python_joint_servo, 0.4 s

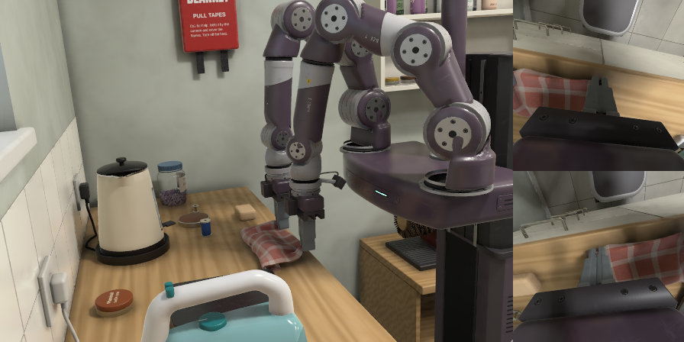R joints -5 13 41 121 -3 6 7, 300 -168 38, -1 -1 -100, -2 100 -1, 4. L joints -43 24 30 114 0 12 45, 286 -22 36, 1 -1 -100, -2 100 -1, 3. Torso joints 783. Base. Camera 624 969 478, -22 -94 -25, -97 24 -7
right.servo_j([-0.092, 0.221, 0.714, 2.116, -0.055, 0.100, 0.124])
right.gripper.move(0.004)
left.servo_j([-0.751, 0.419, 0.526, 1.981, -0.004, 0.204, 0.778])
left.gripper.move(0.003)
torso.move(0.783)
base.move(0.000, 0.000, 0.000)

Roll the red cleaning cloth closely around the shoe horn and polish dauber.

right.servo_j([-0.091, 0.285, 0.752, 2.056, -0.085, 0.060, 0.153])
right.gripper.move(0.005)
left.servo_j([-0.740, 0.479, 0.545, 1.940, -0.005, 0.167, 0.767])
left.gripper.move(0.001)
